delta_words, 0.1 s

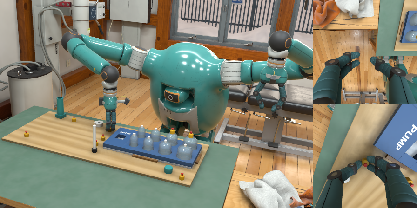R -163 659 1394, 0 100 0, 25 0 -97, 10, tips 0 -15 145, 12 12 147, -12 12 147. L 430 447 1192, 0 100 -1, -92 0 39, 24, tips 0 21 146, 12 -20 147, -12 -20 147. Base. Camera 690, 2 36 93, 100 -6 0

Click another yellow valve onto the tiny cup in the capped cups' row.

R right 0 close 10t500510496i500493497m500494497 L open 1t500500500i500500500m500500500 B500500500
